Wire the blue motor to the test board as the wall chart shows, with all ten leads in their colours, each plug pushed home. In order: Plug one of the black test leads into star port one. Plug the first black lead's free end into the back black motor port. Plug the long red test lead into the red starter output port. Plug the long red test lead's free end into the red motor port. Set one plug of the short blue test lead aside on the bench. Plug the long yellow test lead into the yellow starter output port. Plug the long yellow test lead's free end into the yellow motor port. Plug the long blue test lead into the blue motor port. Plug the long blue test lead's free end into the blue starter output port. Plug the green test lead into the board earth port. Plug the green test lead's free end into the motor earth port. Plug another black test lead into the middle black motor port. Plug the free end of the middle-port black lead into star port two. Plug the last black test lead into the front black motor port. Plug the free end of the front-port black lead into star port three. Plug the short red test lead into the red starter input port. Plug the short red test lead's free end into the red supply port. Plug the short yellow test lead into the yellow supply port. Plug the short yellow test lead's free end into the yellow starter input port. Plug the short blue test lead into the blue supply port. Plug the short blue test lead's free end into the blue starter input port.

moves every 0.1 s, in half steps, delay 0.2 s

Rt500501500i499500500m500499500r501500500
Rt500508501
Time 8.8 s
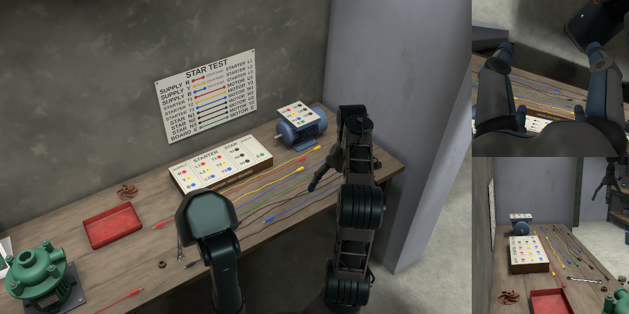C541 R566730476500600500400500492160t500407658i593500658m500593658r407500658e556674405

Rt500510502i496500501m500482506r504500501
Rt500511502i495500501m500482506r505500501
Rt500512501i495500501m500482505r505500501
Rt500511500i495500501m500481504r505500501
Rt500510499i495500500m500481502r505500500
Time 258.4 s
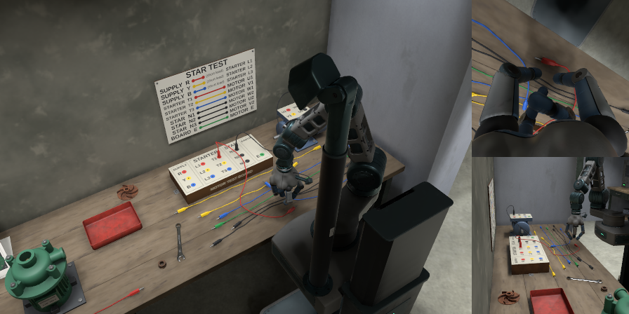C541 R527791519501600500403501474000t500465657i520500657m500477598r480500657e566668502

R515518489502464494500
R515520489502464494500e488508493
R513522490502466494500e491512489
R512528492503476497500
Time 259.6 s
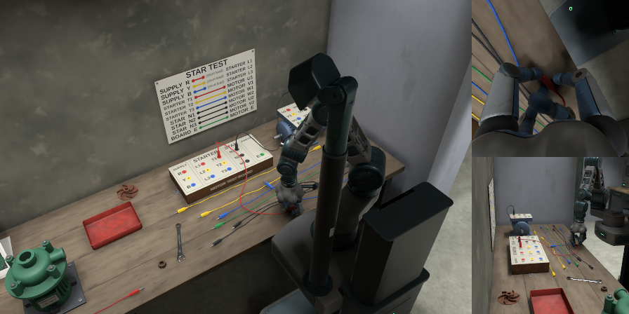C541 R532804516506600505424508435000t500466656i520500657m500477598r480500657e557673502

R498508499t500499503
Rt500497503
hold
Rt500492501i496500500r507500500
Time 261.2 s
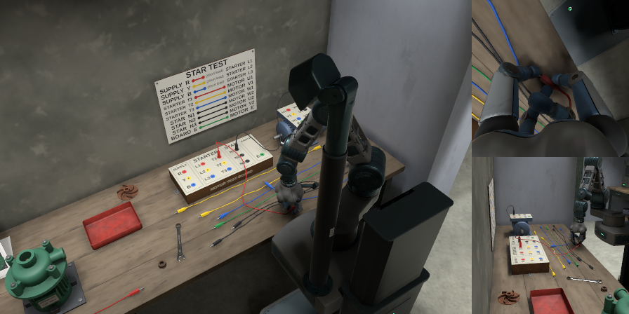C541 R532804516506600504424507435000t500461658i518500659m500477598r493500651e557673503

R500506500
R501490498t500501500i487500493
R501472498502500501500t500499500i485500492
R500458500t500498500i495500498
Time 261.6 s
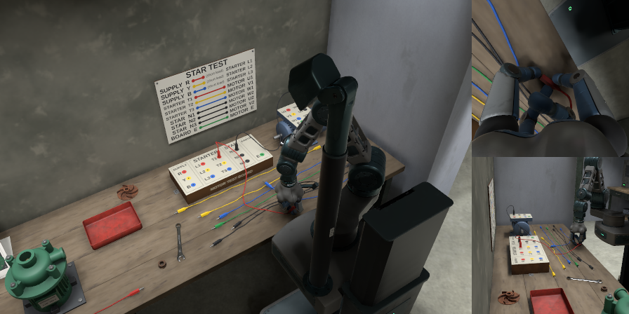C541 R532804516506600504424507435000t500463658i518500658m500477598r494500650e557673503

R500458500t500497500i491500497
R499474502i487500495
Ri485500494r510500493
Rt500501499i484500492r510500492
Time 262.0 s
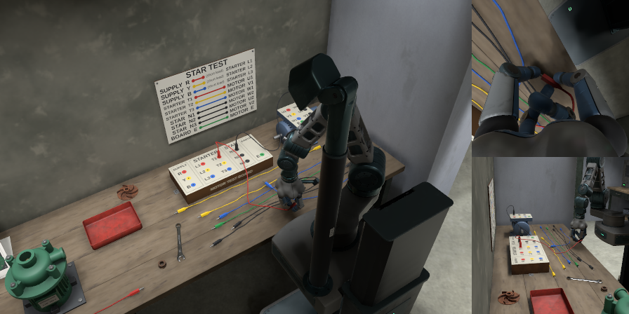C541 R532796515505600505424507435000t500462658i522500660m500477598r498500647e563669500

R500500500t500501500r511500492
Rt500513499
Rt500512502r513500490
Rt500511503
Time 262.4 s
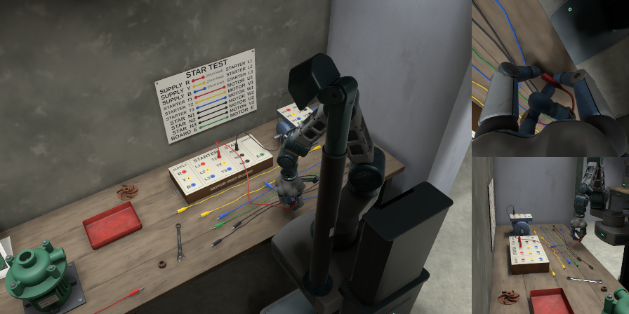C541 R532795516505600505424507435000t500461658i522500660m500477598r499500647e564669500

Rt500510503
Rt500512501
Rt500518496
Rt500527488i483500493
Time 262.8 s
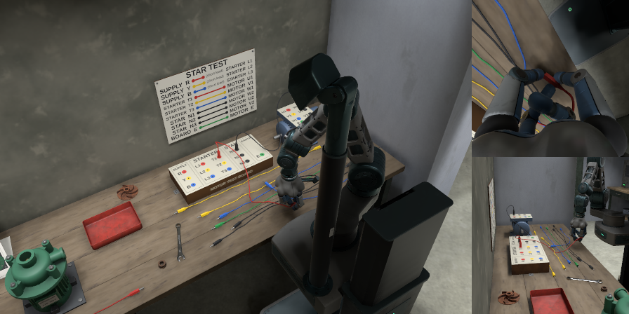C541 R532795516505600505424507435000t500472662i523500660m500477598r501500645e564669500

Rt500507494
Rt500493498
Rt500490498r507500495
Rt500495500i481500492
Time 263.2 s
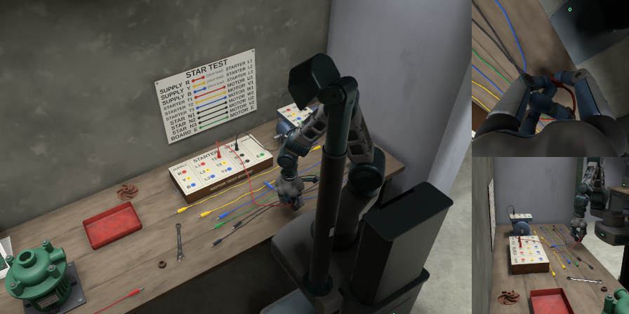C541 R532795516505600505424507435000t500489657i525500661m500477598r504500643e564669500

Rt500501501
hold
hold
hold
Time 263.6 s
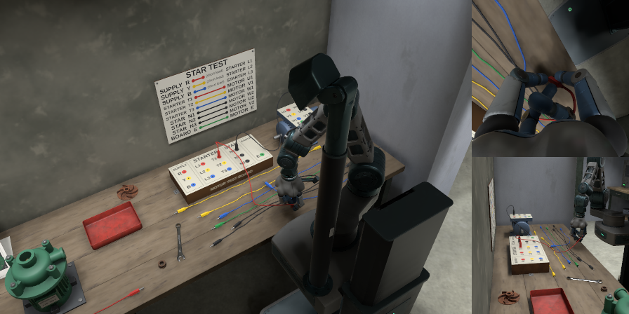C541 R532795516505600505424507435000t500481657i525500661m500477598r504500643e564669500

hold
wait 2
R500484500503506503500
R500462500505516504500
R503432503506526505500
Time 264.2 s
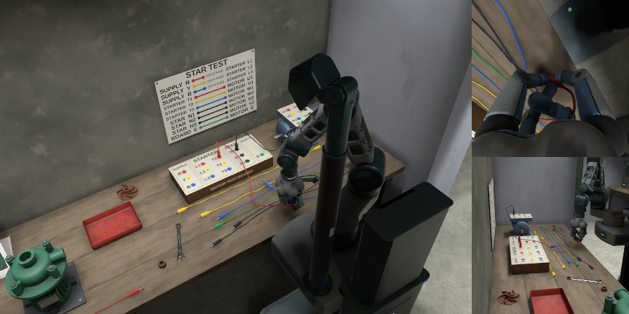C541 R532795516505600505424507436000t500483657i525500661m500477598r503500643e564669500

R505410509506532508500
R506396515506534508500
R506392515505534509500e585488461
R504390517505534509500e576494462
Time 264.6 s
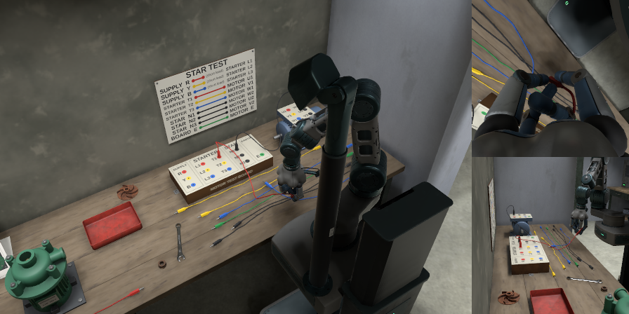C541 R533779517501600509412505452000t500483657i525500661m500477598r503500643e578665495

R506390515505536509500e565498469
R506394521504536508500
R507398526504536508500
R510408537504536511500
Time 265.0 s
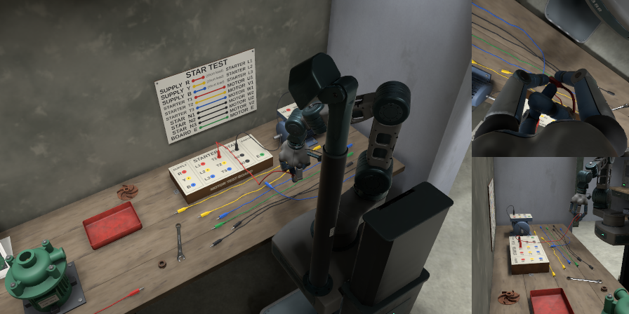C541 R534756521496599513403500476000t500483657i525500661m500477598r503500643e596663487

R513422553504536511500
R516440571504536511500
R519454586504536511500
R523466597504536511500
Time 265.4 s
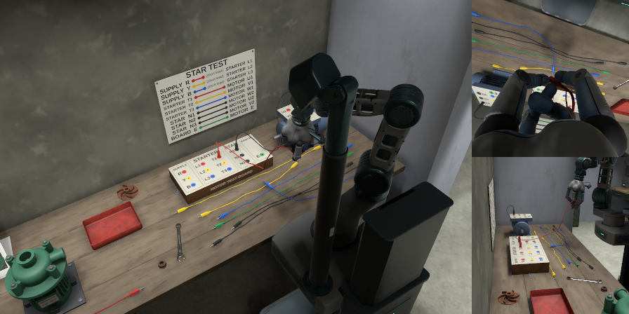C541 R536737530492598517400492502000t500483657i525500661m500477598r503500643e603664484

R525474604504534514500
R522478607504534514500
R525478607504534514500
R525478607503534515500
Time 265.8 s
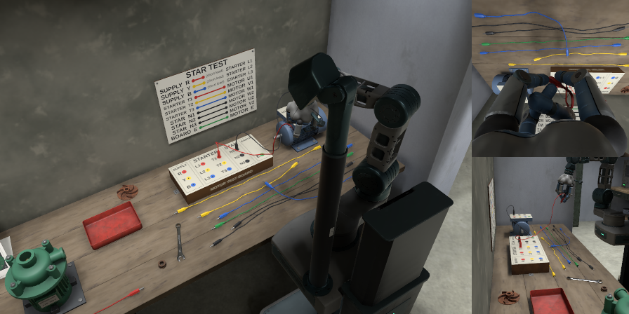C541 R541730551488597521405482527000t500483657i525500661m500477598r503500643e598663484

R525478607503534515500
R522480607503534515500
R518484609503534515500
R515490609500534516500
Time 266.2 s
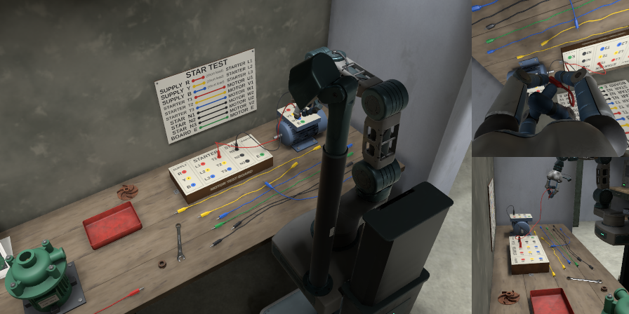C541 R546725573484595526417473549000t500483657i525500661m500477598r503500643e592663492

R513496610500532516500e486524582
R509502611502532517500e489530585
R507504610500532518500
R503508609500532518500
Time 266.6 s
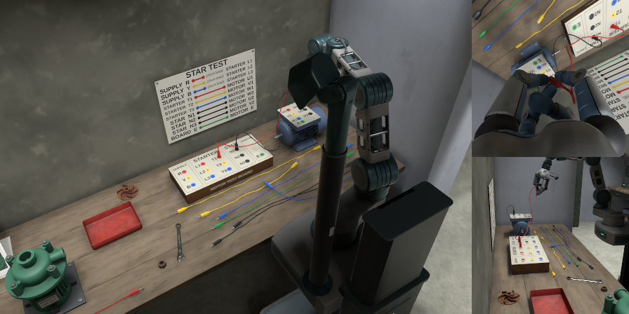C541 R549724597480594529435465568000t500483657i525500661m500477598r503500643e588667509

R501510611500532518500
R501510611500532518500
R501512608499532520500
R501520595499532520500
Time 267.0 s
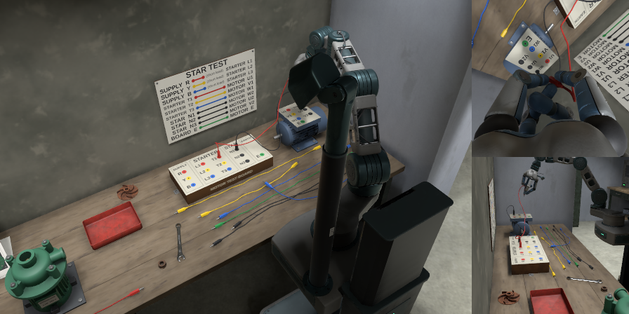C541 R550725621476591534458459581000t500483657i525500661m500477598r503500643e584674529

R504526576497532519500
R504540545498532522500
R504556517498532522500
R509570479496532520500
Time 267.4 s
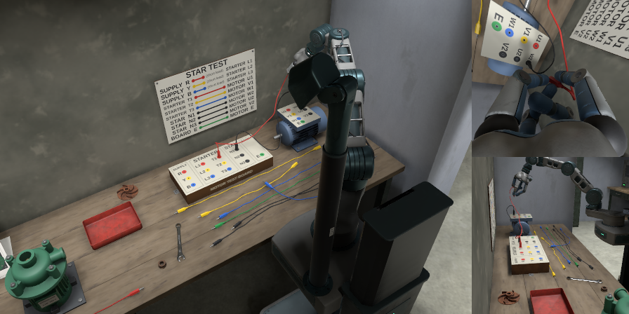C541 R550730639471588537485457589000t500483657i525500661m500477598r503500643e580684547

R510582454496532520500
R507582451496530520500e526478444
R507572464496528520500e521492465
R504552480496522515500e513502485
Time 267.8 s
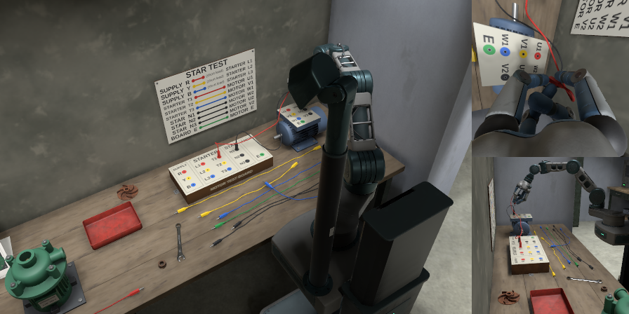C541 R551746635467585542512460591000t500483657i524500661m500477598r503500643e585681540

R501532493497514510500e507502495
R500516497498508506500
hold
hold
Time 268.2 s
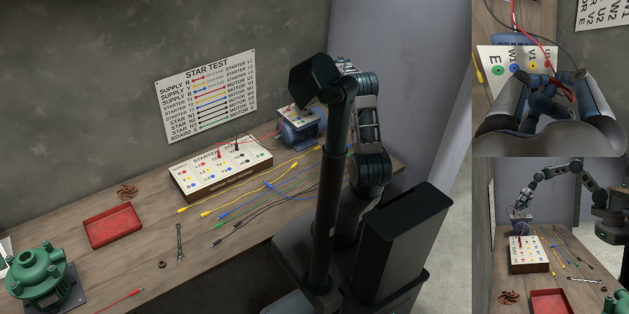C541 R552756631464582545529465589000t500483657i524500661m500477598r503500643e588681536

hold
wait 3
Rt500493500
hold
Rt500494500
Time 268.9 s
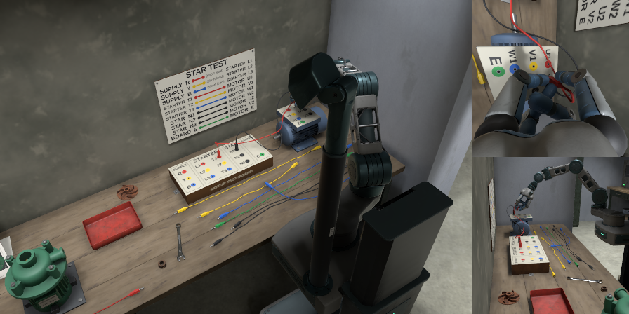C541 R552756631464582544530465589000t500483657i524500661m500477598r503500643e588681536

hold
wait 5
R489502501497500500500
R478508505493500499500
R467514509490500499500
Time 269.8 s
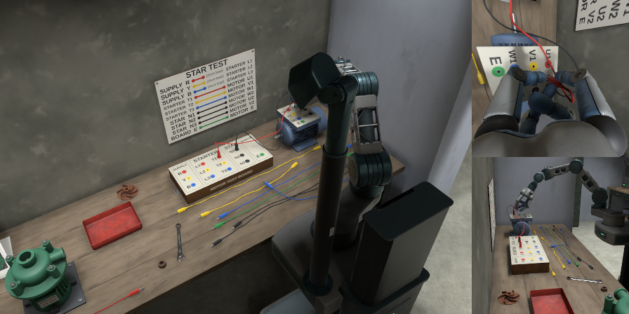C541 R552756631464582544530465589000t500476657i524500661m500477598r503500643e588681536

R463516510490500499500
R477518509493500499500
R492516506
R501512506
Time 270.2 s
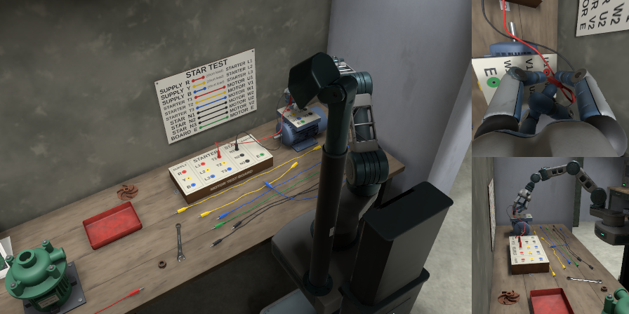C541 R545758633464585539530471591000t500476657i524500661m500477598r503500643e583683540

R502510504
R500510503
R500508503
R500506500
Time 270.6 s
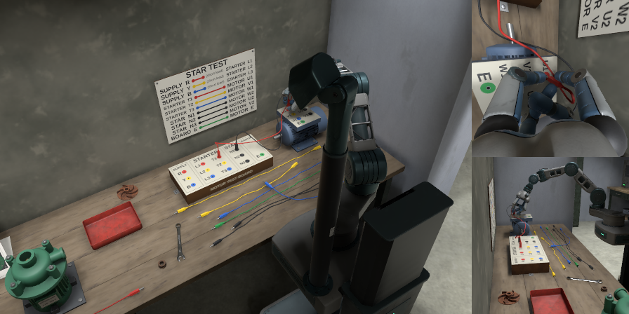C541 R544761634465585538530472591000t500476657i524500661m500477598r503500643e582685543

R500506500
R500506500
hold
hold
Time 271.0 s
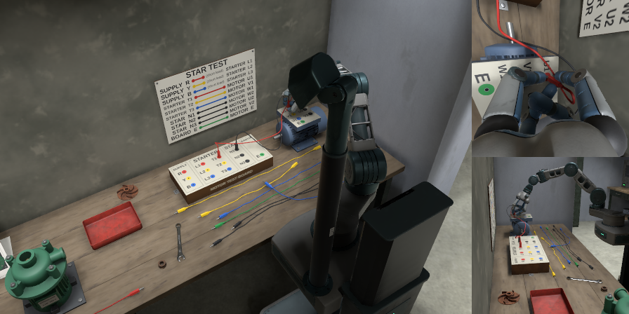C541 R544763634465585538530472591000t500476657i524500661m500477598r504500643e582686543

hold
R500502500500494500500
R500504503500488500500
R502504504498480499500
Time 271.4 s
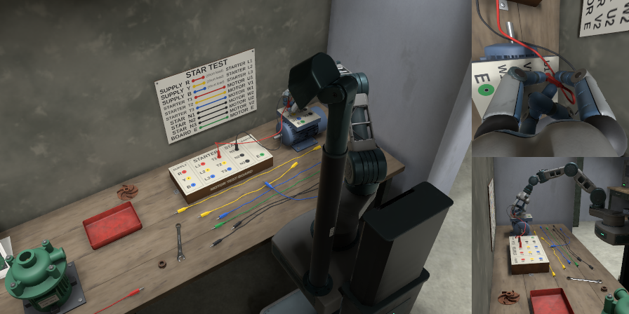C541 R544763634464585538529472591000t500476657i525500661m500477598r504500643e582686543

R502506504498476499500
R502506504500478500500
R500506503500484500500
R500506500500502500500
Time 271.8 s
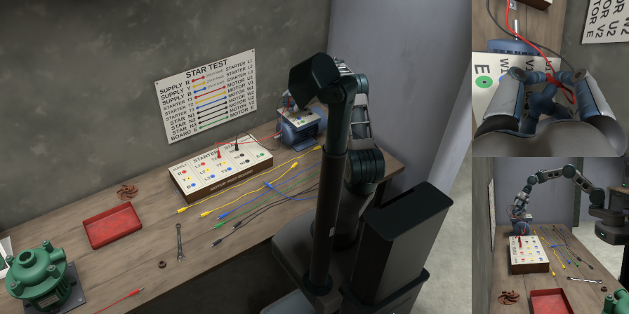C541 R545764635460586532516472595000t500476657i525500661m500477598r504500643e584689547

R498506499499520502500
R497506495498530499500
R497506495498532499500
R497506495498532499500
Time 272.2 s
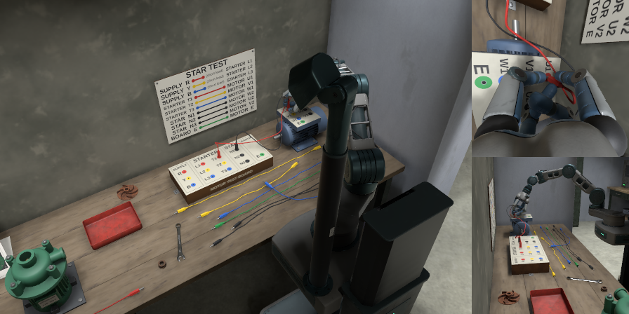C541 R545764635460585534521472594000t500476657i525500661m500477598r504500643e584689547

R498504496500532500500e485486477
R497502497501524498500
R498502499501512498500
R499502502500494500500
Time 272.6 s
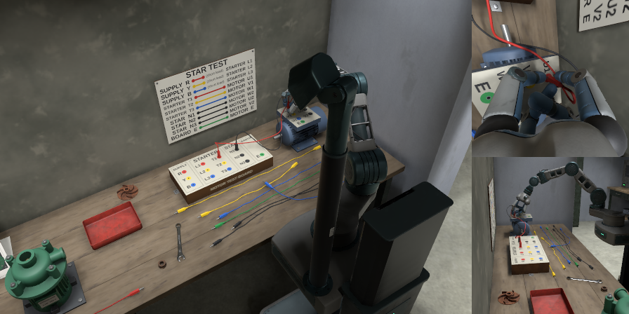C541 R544765634469585542541472587000t500476657i525500661m500477598r504500643e581684542

R503504503500482500500
R502504504500478500500
R500502503500480500500
R500502503498486499500
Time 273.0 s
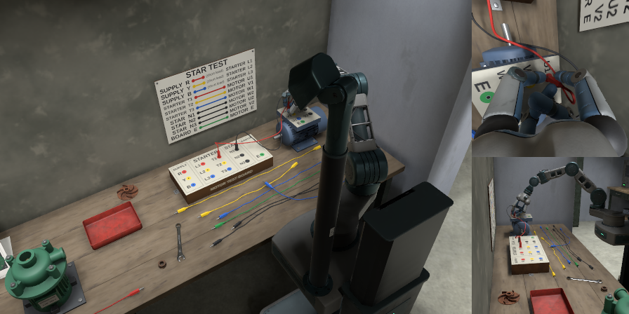C541 R544765634467585541537472589000t500476657i525500661m500477598r504500643e581685542

hold
R500502500
hold
hold
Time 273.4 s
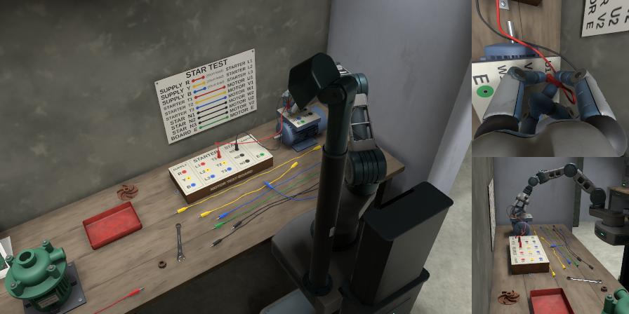C541 R544765634465586537529472591000t500476657i525500661m500477598r504500643e582687544

Rt500504500i499500500r493500506
Ri499500500r486500509
Rr485500509
Rr485500508
Rt500501500i498500499r488500505
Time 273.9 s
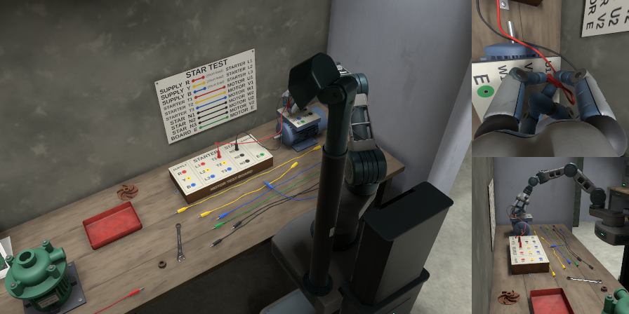C541 R544765634465586537529472591000t500479657i525500661m500477598r499500647e582687544

Rr489500503
Ri498500498r491500501
Ri497500498
hold
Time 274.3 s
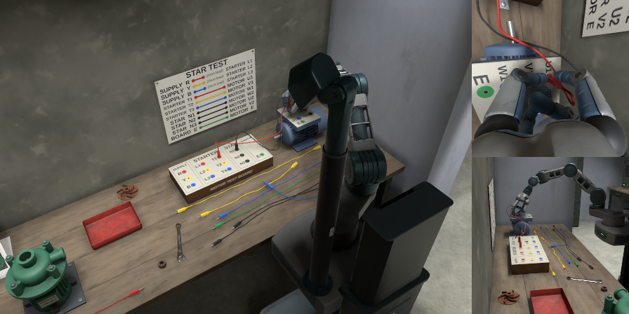C541 R544765634465586537529472591000t500480657i525500661m500477598r482500655e582687544

Ri497500499r495500501
Ri498500500r494500502
Ri498500501r493500503
R500500500501500498500i498500501
R497496500500504487500i498500501r493500503
R493490502502506476500r494500503
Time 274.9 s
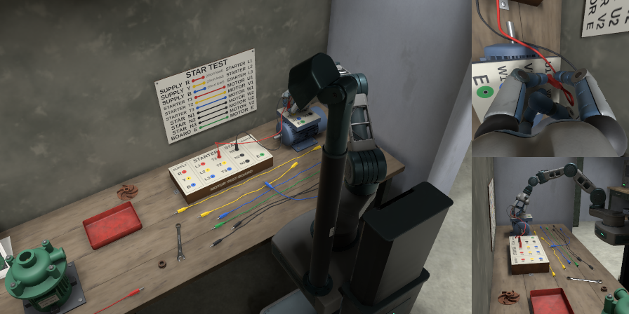C541 R544765634465586537529472591000t500480657i524500661m500477598r477500655e582687544

R489486501502506470500i498500499r497500502
R489484501501506467500i500500499r502500500
R489482501501508467500i504500499r505500499
R486482501503508469500i505500499r505500499
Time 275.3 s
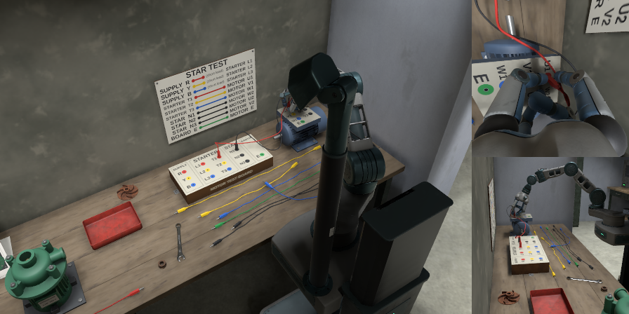C541 R544763634478589539528467590000t500480657i523500662m500477598r471500658e576684542

R486484501503508469500i506500499r504500500
R489486501503508469500i504500498
R492490501502504478500i501500498
R496496499501502490500i499500498
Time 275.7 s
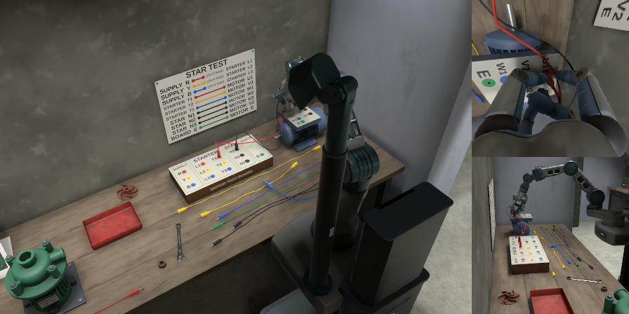C541 R542760635500591541524460589000t500480657i528500660m500477598r476500657e564683542

hold
Ri500500499
hold
hold
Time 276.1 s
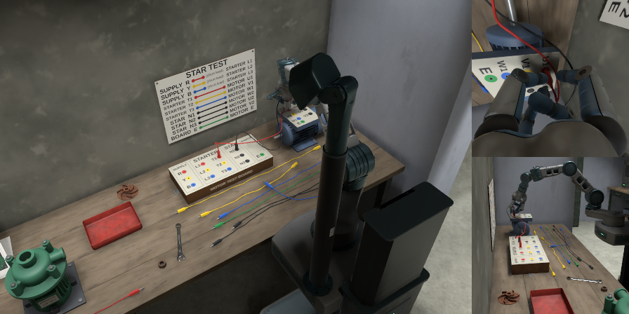C541 R542759635510591541522458588000t500480657i528500658m500477598r477500657e558684543

Ri493500501r510500498
Ri485500494r516500492
Ri484500493r516500492
Ri484500492r515500491
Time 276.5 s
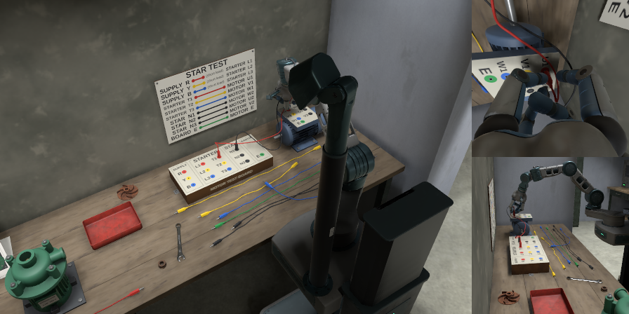C541 R542759635510591541522458588000t500480657i527500658m500477598r479500657e558684543

Ri487500494r513500493
Ri488500494r512500493
Ri487500493
Rr513500492
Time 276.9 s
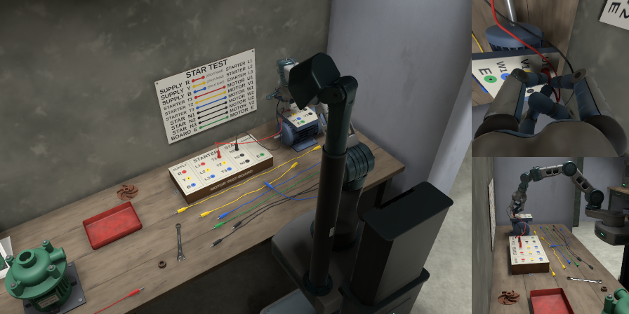C541 R542759635510591541522457588000t500480657i513500652m500477598r493500651e558684543

hold
Rr513500491
Rr514500490
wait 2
R500506500
R500514500
R501518498
R501522498
R500526500
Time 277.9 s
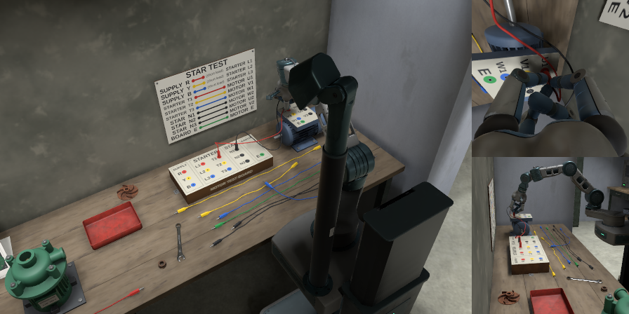C541 R541759635510590542522457587000t500480657i513500653m500477598r494500651e558684543

R500530500
R500532500
R501532498
R500534500
